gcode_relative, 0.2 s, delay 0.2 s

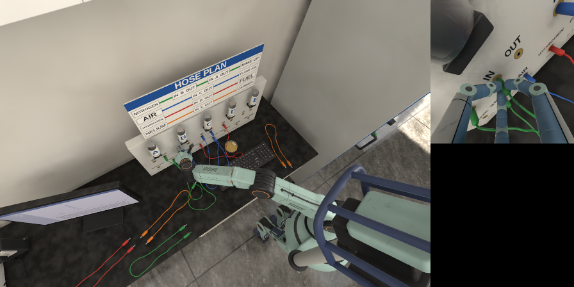R 685 421 168, 78 -12 -61, -63 -18 -76, 8, tips 0 -9 143, 12 6 143, -12 6 143. Base. Camera 165 519 1216, 39 -25 -89, -53 -85 1

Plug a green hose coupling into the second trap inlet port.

G91 G1 X-3.7 Y-0.3 Z0.0 A0.0 B0.0 C0.0 S11.1
M100 (thumb) 1.0 -2.7 -0.8
M100 (index) 5.2 1.4 2.0
M100 (middle) -5.1 1.5 2.0
